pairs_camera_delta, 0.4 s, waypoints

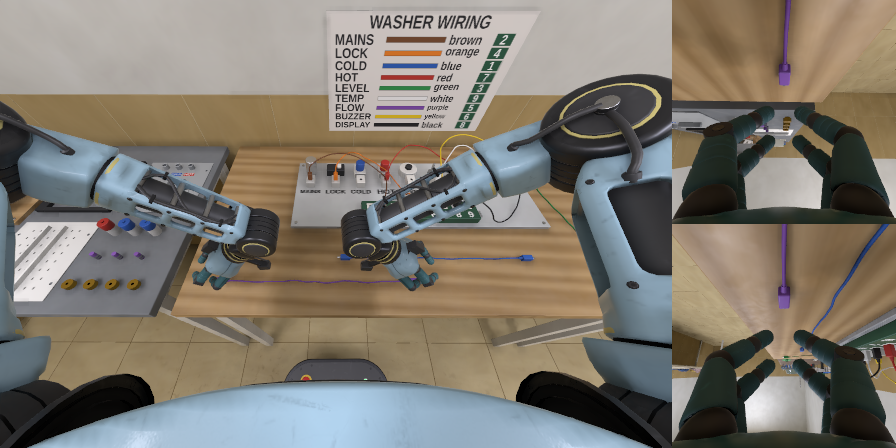R 204 107 519, 73 40 55, 1 -81 59, 20, tips 19 -18 131, 19 18 131, -19 18 131, -19 -18 131. L -296 105 520, -73 40 56, 0 81 -58, 20, tips 19 18 131, 19 -18 131, -19 -18 131, -19 18 131. Base. Camera 561, 0 -58 -81

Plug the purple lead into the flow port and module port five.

R: position x=-1 y=+27 z=+40 grip=+1 thumb thumb_x=+0 thumb_y=-1 thumb_z=+0 index index_x=+0 index_y=+0 index_z=+0 middle middle_x=+0 middle_y=+0 middle_z=+0 ring ring_x=+0 ring_y=+0 ring_z=+0 | L: position x=+0 y=+28 z=+38 rotation rx=+0.0 ry=-0.1 rz=+0.7 grip=+1 thumb thumb_x=+0 thumb_y=+0 thumb_z=+0 index index_x=+0 index_y=+0 index_z=+0 middle middle_x=+0 middle_y=+0 middle_z=+0 ring ring_x=+0 ring_y=+0 ring_z=+0
